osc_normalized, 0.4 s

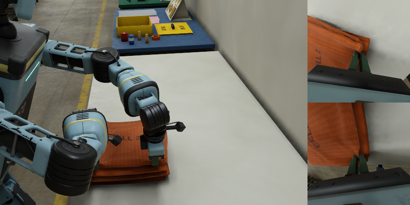R 313 -53 884, 0 35 -93, 5 -93 -35, 8. L 509 -49 883, -1 34 -94, 5 -94 -34, 7. Base. Camera 483 -1130 1584, 3 91 -41, 100 -4 -3

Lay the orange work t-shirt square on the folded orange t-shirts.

[-0.001, -0.003, 0.005, -0.009, 0.001, -0.001, 0.65, -0.001, -0.002, 0.007, -0.019, 0.001, 0.000, 0.63, 0.000, 0.000, 0.000]
